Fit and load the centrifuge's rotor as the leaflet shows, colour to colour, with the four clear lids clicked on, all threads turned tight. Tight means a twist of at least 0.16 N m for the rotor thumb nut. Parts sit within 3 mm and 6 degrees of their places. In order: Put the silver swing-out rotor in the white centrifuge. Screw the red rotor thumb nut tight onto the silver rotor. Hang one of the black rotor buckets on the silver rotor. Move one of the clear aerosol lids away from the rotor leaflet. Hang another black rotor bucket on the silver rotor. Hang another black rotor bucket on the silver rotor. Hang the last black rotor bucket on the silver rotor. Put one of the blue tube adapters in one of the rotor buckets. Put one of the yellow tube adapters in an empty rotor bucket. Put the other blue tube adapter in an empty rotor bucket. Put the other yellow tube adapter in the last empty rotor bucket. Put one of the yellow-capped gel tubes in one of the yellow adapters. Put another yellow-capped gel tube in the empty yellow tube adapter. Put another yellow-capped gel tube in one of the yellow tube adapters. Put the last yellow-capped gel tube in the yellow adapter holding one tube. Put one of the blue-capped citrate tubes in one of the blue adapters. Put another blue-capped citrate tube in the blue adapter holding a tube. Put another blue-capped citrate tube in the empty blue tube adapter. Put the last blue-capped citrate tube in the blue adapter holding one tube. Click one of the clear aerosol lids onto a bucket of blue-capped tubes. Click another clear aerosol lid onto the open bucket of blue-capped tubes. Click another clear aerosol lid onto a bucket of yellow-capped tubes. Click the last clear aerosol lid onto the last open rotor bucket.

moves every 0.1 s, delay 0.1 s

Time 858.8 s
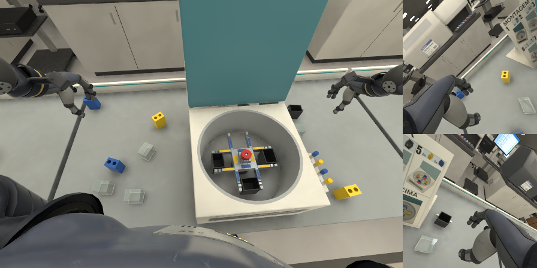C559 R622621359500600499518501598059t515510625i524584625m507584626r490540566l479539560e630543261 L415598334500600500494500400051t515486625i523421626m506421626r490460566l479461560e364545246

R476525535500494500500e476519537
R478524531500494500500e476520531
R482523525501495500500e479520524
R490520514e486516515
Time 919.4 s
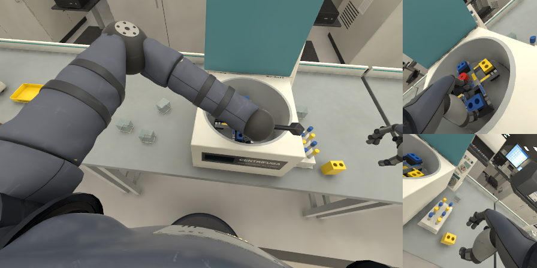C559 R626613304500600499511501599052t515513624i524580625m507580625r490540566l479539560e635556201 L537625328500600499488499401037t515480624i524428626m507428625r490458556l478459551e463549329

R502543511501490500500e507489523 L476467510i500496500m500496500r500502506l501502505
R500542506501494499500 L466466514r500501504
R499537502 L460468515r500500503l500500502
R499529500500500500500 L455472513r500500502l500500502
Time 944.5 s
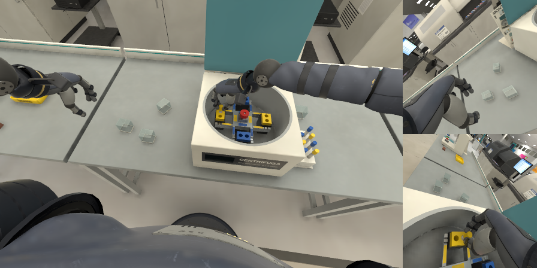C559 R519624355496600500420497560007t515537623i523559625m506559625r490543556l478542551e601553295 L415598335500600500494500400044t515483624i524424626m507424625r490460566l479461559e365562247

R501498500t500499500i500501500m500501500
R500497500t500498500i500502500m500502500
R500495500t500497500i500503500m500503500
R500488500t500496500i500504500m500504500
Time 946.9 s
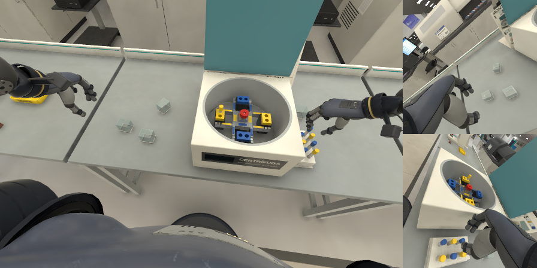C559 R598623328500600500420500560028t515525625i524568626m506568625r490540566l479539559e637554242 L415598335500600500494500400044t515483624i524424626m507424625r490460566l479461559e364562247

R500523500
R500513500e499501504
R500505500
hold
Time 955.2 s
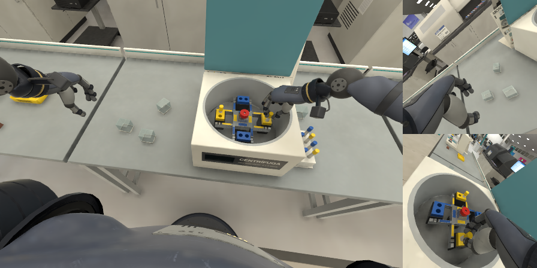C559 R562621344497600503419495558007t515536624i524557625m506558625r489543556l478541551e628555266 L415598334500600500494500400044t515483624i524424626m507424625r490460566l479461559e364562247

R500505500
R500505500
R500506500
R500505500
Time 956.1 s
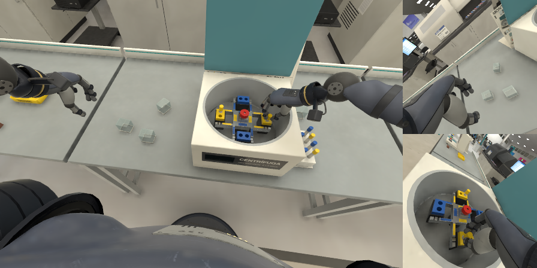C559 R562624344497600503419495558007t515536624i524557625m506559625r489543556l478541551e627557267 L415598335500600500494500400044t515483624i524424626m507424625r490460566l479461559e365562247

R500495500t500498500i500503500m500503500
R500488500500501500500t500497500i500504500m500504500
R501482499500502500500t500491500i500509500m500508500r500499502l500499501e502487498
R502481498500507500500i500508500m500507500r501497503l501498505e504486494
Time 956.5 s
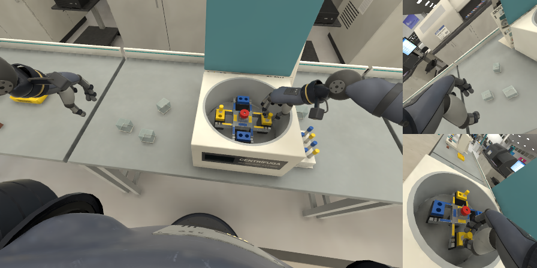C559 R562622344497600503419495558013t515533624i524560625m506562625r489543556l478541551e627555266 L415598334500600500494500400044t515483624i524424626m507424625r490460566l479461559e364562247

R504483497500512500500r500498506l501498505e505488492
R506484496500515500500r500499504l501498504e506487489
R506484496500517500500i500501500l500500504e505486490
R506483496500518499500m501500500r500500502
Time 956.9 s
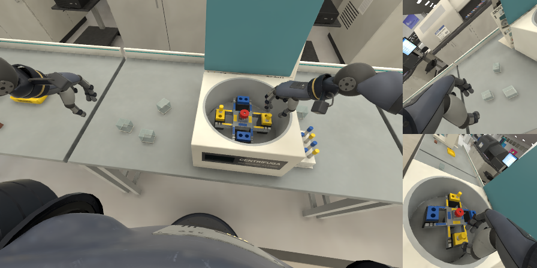C559 R564614343497600504429496570028t514525624i524568625m506569625r490540561l479539556e630550263 L415598334500600500494500400044t515483624i524424626m507424625r490460566l479461559e365562247

R507484496499518499500r500500502l500501503
R508485495499518500500r500500502
R510488494500518500500r500500502l501500501
R513491492500518500500r500500502
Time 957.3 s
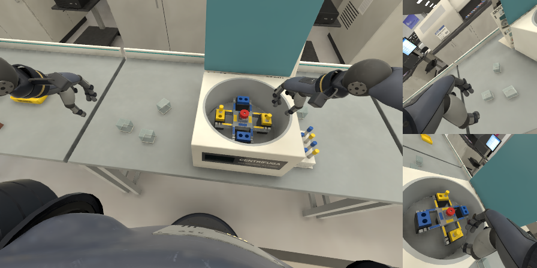C559 R567607341499600503450496587029t514525624i524568625m507569625r490540564l478539559e632545259 L415598334500600500494500400044t515483624i524424626m507424625r490460566l479461559e365562247

R515494491499518500500r500500502
R517497490499518500500
R519500489500518500500
R522503487500517500500
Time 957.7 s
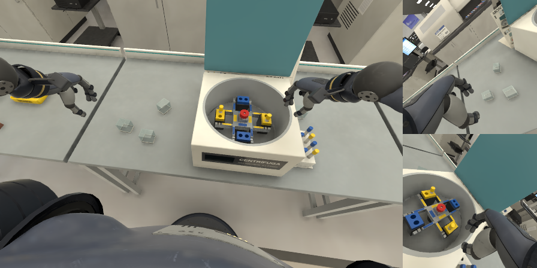C559 R574604337500600503476497597029t514525625i524569625m507569625r490540566l479539560e634545253 L415598334500600500494500400044t515483624i524424626m507424625r490460566l479461559e364562247

R525506485499517500500e505501482
R526509485499518500500
R527510485499518500500
R526511485499517500500
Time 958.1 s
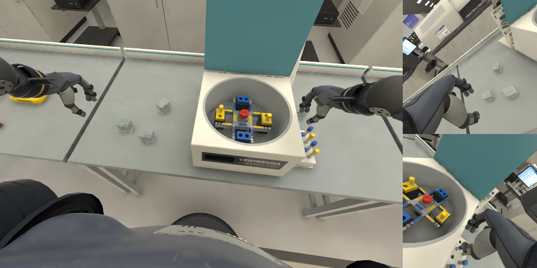C559 R584606331500600503503497600029t514525625i524569625m507569625r490540566l479539560e636546245 L415598334500600500494500400044t515483624i524424626m507424625r490460566l479461559e364562247

R524511486499517500500
R521511488499518500500
R518510490500518499500
R515510491500518499500
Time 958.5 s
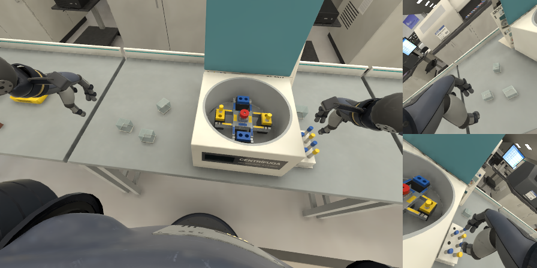C559 R595611325500600502529498596029t514525625i524569625m507569625r490540566l479539560e638549238 L415598335500600500494500400044t515483624i524424626m507424625r490460566l479461559e364562247

R514511492499518500500
R512511493499517500500
R510510494499517500500e499501508
R508510495500518500500e498500511
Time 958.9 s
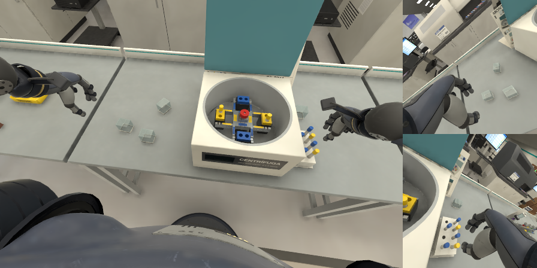C559 R601616321501600501554499584029t514525625i524569625m507569625r490540566l479539560e638550238 L415598334500600500494500400044t515483624i524424626m507424625r490460566l479461559e365562247

R507510497500518500500e497502513
R505511497499517500500e497502515
R504510497499517500500
R505510497500518500500
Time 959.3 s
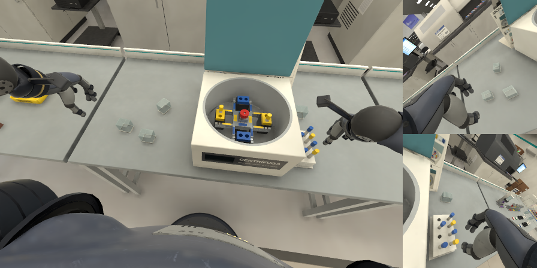C559 R604621319501600500574499567029t514525625i524569625m507569625r490540566l479539560e637551243 L415598334500600500494500400044t515483624i524424626m507424625r490460566l479461559e365562247

R505511497500518500500
R504511498500516500500
R503511498500513500500
R502515499499508500500
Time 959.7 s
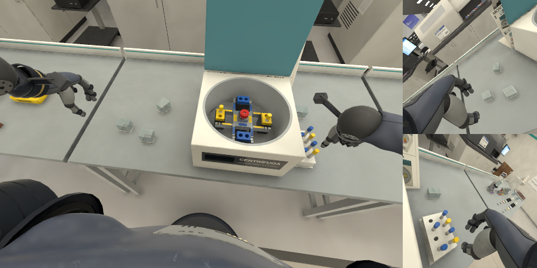C559 R606625318500600500589500545029t514525625i524569625m507569625r490540566l479539560e635553249 L415598334500600500494500400044t515483624i524424626m507424625r490460566l479461559e364562247

R501518499
R501513500
R500505500
hold
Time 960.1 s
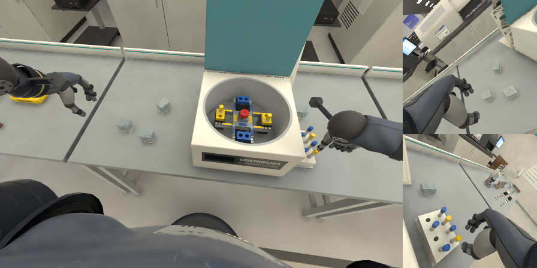C559 R607632318500600499592500539029t514525625i524569625m507569625r490540566l479539560e634556252 L415598334500600500494500400044t515483624i524424626m507424625r490460566l479461559e364562247

hold
R500500500
hold
R501502500
R500513502501500500500
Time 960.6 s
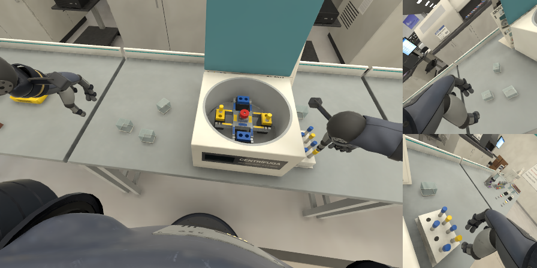C559 R607632318500600499592500539029t514525625i524569625m507569625r490540566l479539560e634556252 L415598334500600500494500400044t515483624i524424626m507424625r490460566l479461559e365562247

R499524503
R499524502e496507509
R499518501
R500510500
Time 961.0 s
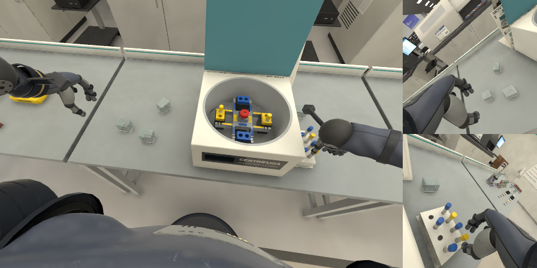C559 R606641319500600500592500539029t514525625i524569625m507569625r490540566l479539560e633559255 L415598334500600500494500400044t515483624i524424626m507424625r490460566l479461559e364562247

R500505499
hold
R500500500
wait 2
R499500501t501509500i500492500m500492500
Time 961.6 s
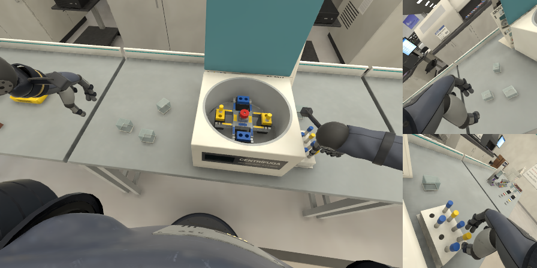C559 R606643319500600500592500539029t514525625i524569625m507569625r490540566l479539560e632560255 L415598334500600500494500400044t515483624i524424626m507424625r490460566l479461559e364562247

R499501501500500501500t501512500i500488500m500489500
Rt500503499i500499500m500499500
Rt500507498i499497499m499497499r500500499l500500499
Rt501512496i499496498m499495498r500500497l500500497
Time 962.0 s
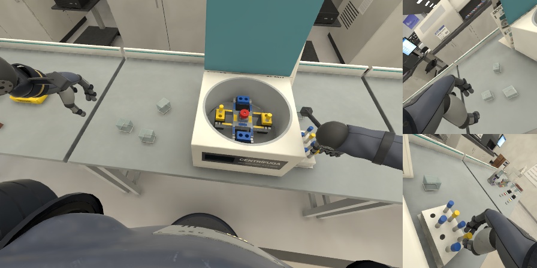C559 R606643319499600500592500539013t515533625i524560625m507561625r490540566l479539560e632560255 L415598334500600500494500400044t515483624i524424626m507424625r490460566l479461559e365562247

Rt501514496i499492498m499492498l501500497
R500500500r500500497
Rt500508498i500497499m500495498r500500497l501501498
Rt500506498i500498499l500500498
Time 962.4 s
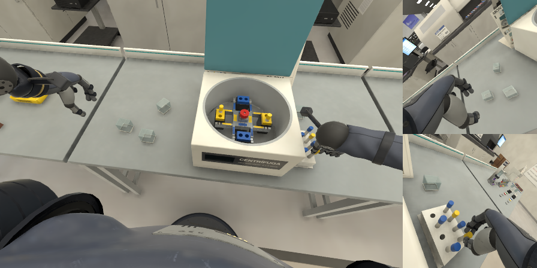C559 R606643319499600500592501539008t516537623i523558625m506560625r490540562l479539557e632560255 L415598334500600500494500400044t515483624i524424626m507424625r490460566l479461559e365562247

Rm500496498r500500497l500500498
R500499500l500500498
R500491500t500507498r500501497l500501498
R500482500
R500478500r500501498l500501498
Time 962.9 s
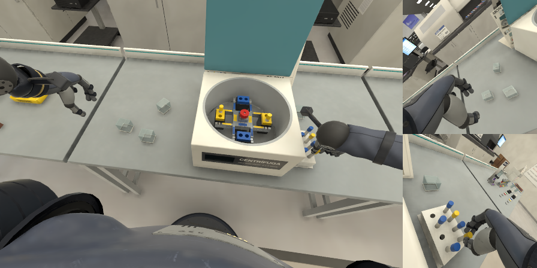C559 R606642319499600500592501539008t515537623i524559624m506561625r490540559l479540554e633560255 L415598334500600500494500400044t515483624i524424626m507424625r490460566l479461559e364562247

R500477500
R500471500
R499464500m500495498r500501499l500501499e503485494
R497457500500501500500e503482495
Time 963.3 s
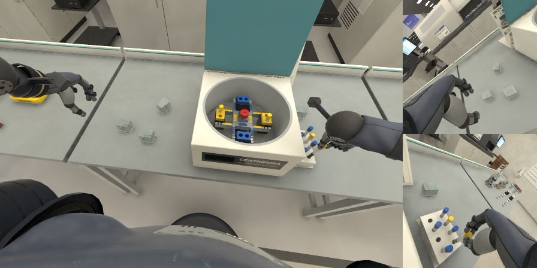C559 R606631319499600500592500539008t515537623i524559624m506561625r490541557l478541552e634556252 L415598334500600500494500400044t515483624i524424626m507424625r490460566l479461559e364562247

R494452499500503500500e502483499
R487452499499506500500t500508498r499502499e497484508
R479455500499508500500t500509497i499497499e493484518
R472459502500510500500t500510496i499496499m500493497e488482527
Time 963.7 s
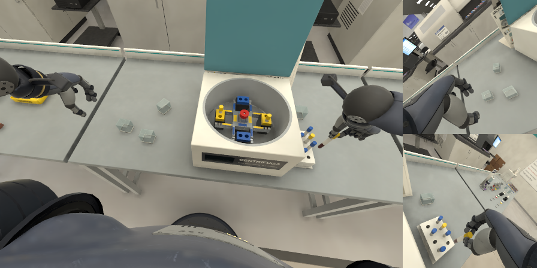C559 R602609319499600500594501533008t515537624i524559624m506561625r490543556l478542551e633547255 L415598335500600500494500400044t515483624i524424626m507424625r490460566l479461559e364563247

R467462505500510500500t500511496e483475533
R465466513499507500500e476463537
R465471522499504500500e470457537
R467477530500500500500i499496499e466458533
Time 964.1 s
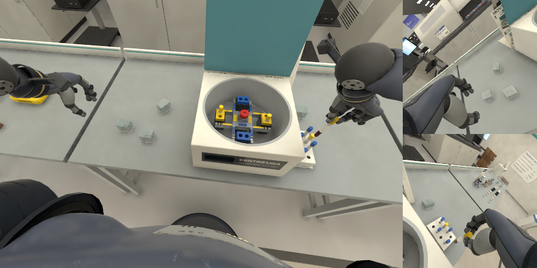C559 R590594321499600500598501522007t515537623i523558624m506561625r490543556l478542551e627537265 L415598335500600500494500400044t515483624i524424626m507424625r490460566l479461559e364562247

R468484536500496500500e464463530
R469491538500493500500e465477529
R469499538500491500500e468493528
R470513535500490500500e472506527
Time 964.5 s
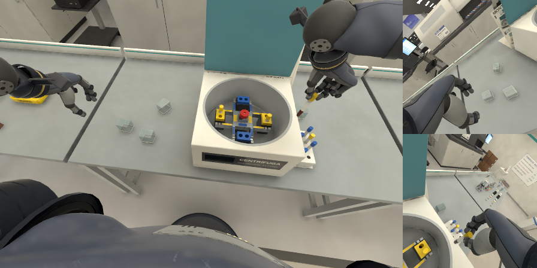C559 R576587336500600500597500526007t515537623i523558625m506561625r490543556l478542551e612522279 L415598335500600500494500400044t515483624i524424626m507424625r490460566l479461559e365562247

R473524530501490500500e476513525
R481532520501492501500e484517519
R489535511501495501500
R495531504
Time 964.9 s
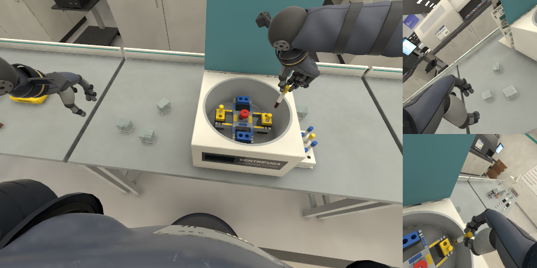C559 R564597349500600499592501540007t515537623i523558625m506561625r490543556l478542551e601528291 L415598334500600500494500400044t515483624i524424626m507424625r490460566l479461559e365562247

R499522501t500508498i500497499
R501513500t500506498i500498499m500495498
hold
R500501499
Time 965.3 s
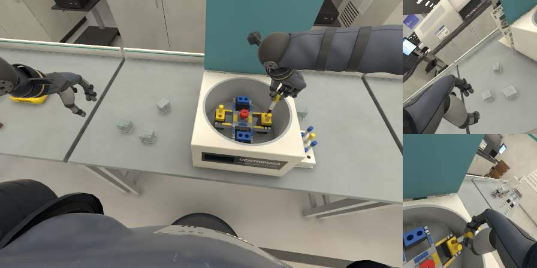C559 R563606350499600500591501541008t515537624i524558625m506561625r490543556l478542551e600532293 L415598334500600500494500400044t515483624i524424626m507424625r490460566l479461559e364562247

hold
hold
hold
R500501500500500499500
R498502500
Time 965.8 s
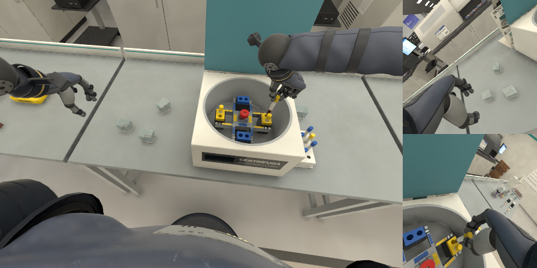C559 R563606350499600500591501541008t515537623i524558624m506561625r490543556l478542551e600532293 L415598334500600500494500400044t515483624i524424626m507424625r490460566l479461559e365562247

R497503500501500499500
R497504500501500498500
R498504500
R500505500
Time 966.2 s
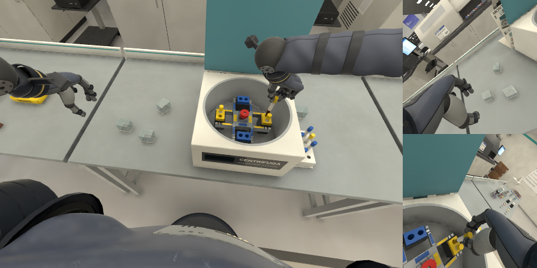C559 R562607350501600501591498541008t515537623i524558624m506561625r490543556l478542551e599533294 L415598334500600500494500400044t515483624i524424626m507424625r490460566l479461559e365562247

R501505499
R500505499501500500500
R500505500
R500506500
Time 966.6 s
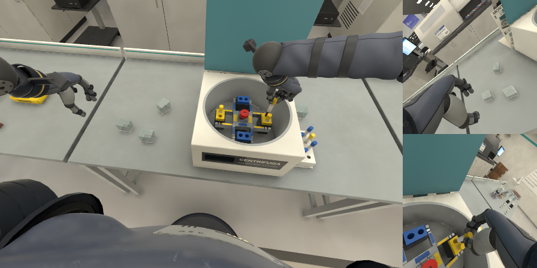C559 R562609350502600502591498541008t515537623i524558624m506561625r490543556l478542551e598534294 L415598334500600500494500400044t515483624i524424626m507424625r490460566l479461559e364562247

R500506500
R500505500
R500505500
R500505500e498499501
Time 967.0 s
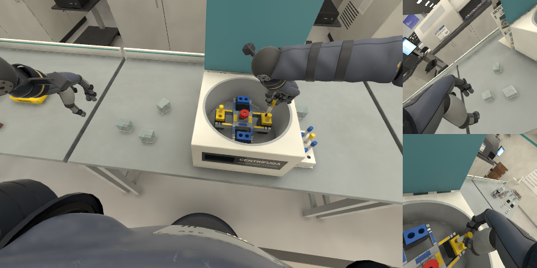C559 R562612350502600502591497541008t515537623i524558624m506561625r490543556l478542551e598536295 L415598334500600500494500400044t515483624i524424626m507424625r490460566l479461559e365562247

R500505500
R500505500
R500506499
R500505500
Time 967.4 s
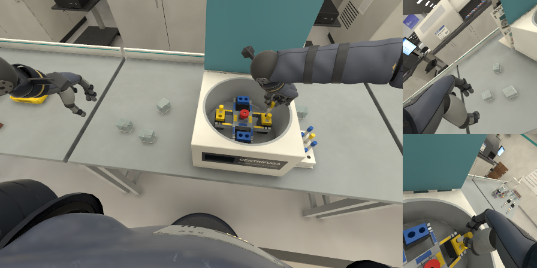C559 R562614350502600502591497541008t515537623i524558624m506561625r490543556l478542551e598536295 L415598334500600500494500400044t515483624i524424626m507424625r490460566l479461559e365562247

R500505500
R500506500
R500506500
R501505500
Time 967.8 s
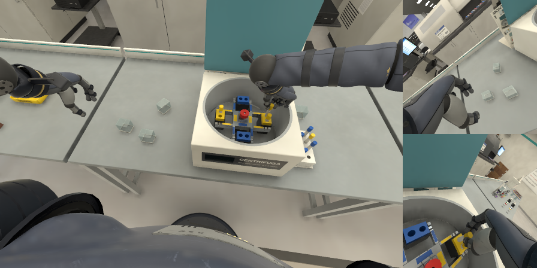C559 R561617350502600502591497541008t515537623i524558624m506561625r490543556l478542551e597538296 L415598334500600500494500400044t515483624i524424626m507424625r490460566l479461559e365562247

R501505499
R500505499
R500505500
R500505500
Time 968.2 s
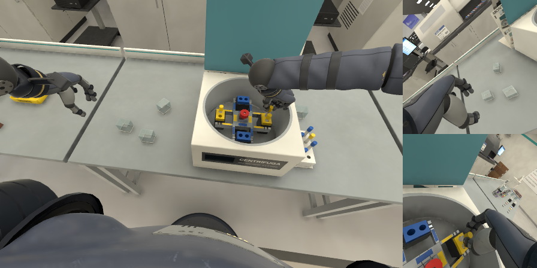C559 R562619350502600502591497541008t515537623i524558624m506561625r490543556l478542551e597539296 L415598334500600500494500400044t515483624i524424626m507424625r490460566l479461559e364562247

R500506500
R500506500
R500505499t501507498m500494498
R500505499
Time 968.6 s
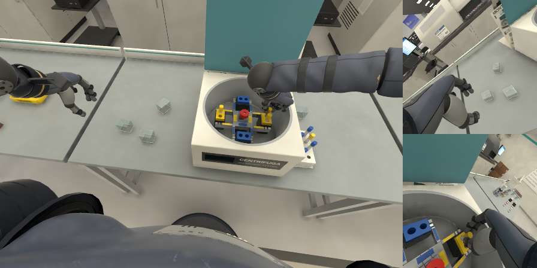C559 R562622350502600502591497541008t515537623i524558624m506561625r490543556l478542551e597541296 L415598334500600500494500400044t515483624i524424626m507424625r490460566l479461559e365562247

R500505500
R500505500
R500504500
hold
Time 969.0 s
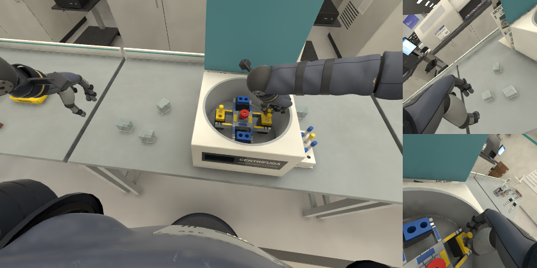C559 R562624350502600502591497541008t516536624i524558624m507560625r490543556l478542551e597542297 L415598334500600500494500400044t515483624i524424626m507424625r490460566l479461559e365562247

Rt501509497m499494497
Rt501510497i499497500
Rt501512496i499497499m500493496
R500501499t500506498i500498499m500497498
R500500499t500499500i500500499m500500501
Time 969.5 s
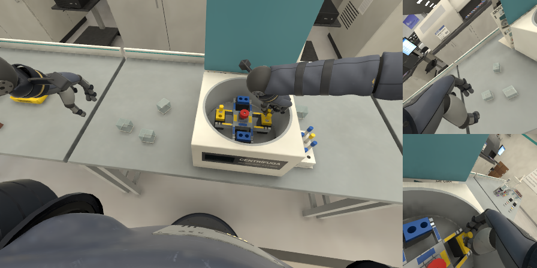C559 R562624350502600502591497541007t516537623i523558625m506560624r490543556l478542551e597542297 L415598335500600500494500400044t515483624i524424626m507424625r490460566l479461559e365562247

R500498499t500498500i500502500m500501501
R500497500t500497500i500503500m500502500
R500492500t500496500i500504500m500504499
R500484500t500493501i500506501m500507500r500499502l500499501e501489498
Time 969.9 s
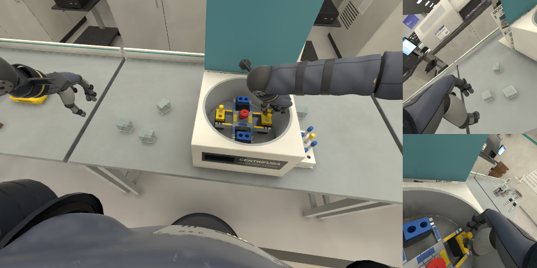C559 R561623350502600502591497541012t516534624i523560624m506562625r490543556l478542551e597542296 L415598334500600500494500400044t515483624i524424626m507424625r490460566l479461559e364562247

R505476498500499500500t500493501i500506501r501496504l501498505e506483494
R513470495499498500500r500499505l500499503e515480487
R525471491499497500500t500497500i500503500r500499503l501499505e524481480
R538478488500497501500r500501504l501499504e533485472
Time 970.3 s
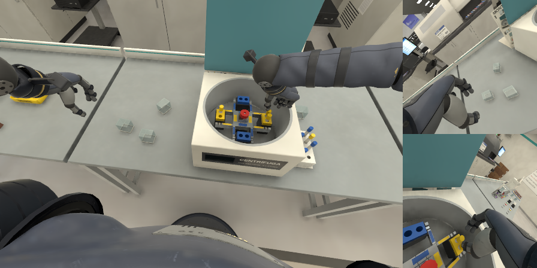C559 R564614349502600501591498542026t515527624i524567625m506568625r490541559l478540554e600535293 L415598334500600500494500400044t515483624i524424626m507424625r490460566l479461559e365562247

R546488486500497501500r500500504e537492467
R550498487499497500500l500499502e536500466
R550507488499498500500t500499500r500500502e531504468
R548512488l500500501e527505469
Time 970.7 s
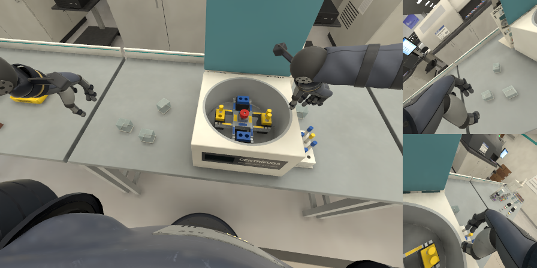C559 R583608344501600501589499546028t515526624i524569625m506569625r490541564l479539558e615532280 L415598335500600500494500400044t515483624i524424626m507424625r490460566l479461559e364562247

R545519488499502500500r500499501
R541526487499505500500r500499501
R533532488500506500500e514524485
R521535492500505500500e509525492
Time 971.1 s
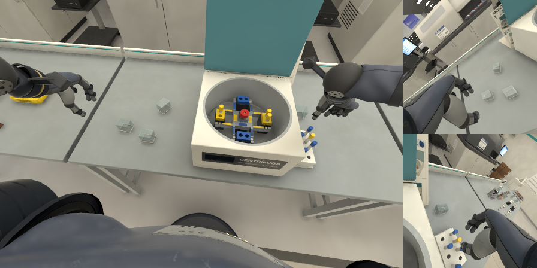C559 R602616338501600500590500544029t515525624i524569625m506569625r490540565l478539559e625536268 L415598335500600500494500400044t515483624i524424626m507424625r490460566l479461559e365562247

R511533495500503500500
R503526499
R499517500500501500500
R499508500
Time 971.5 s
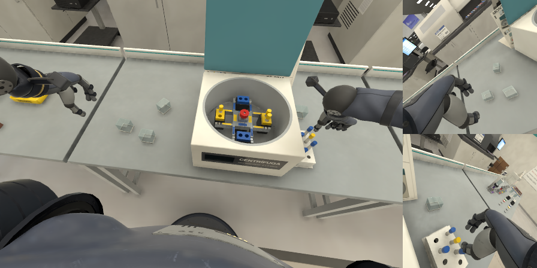C559 R609630336500600500592500539029t515525624i524569625m506569625r490540566l478539559e627545267 L415598334500600500494500400044t515483624i524424626m507424625r490460566l479461559e364562247

R500503500
hold
hold
hold
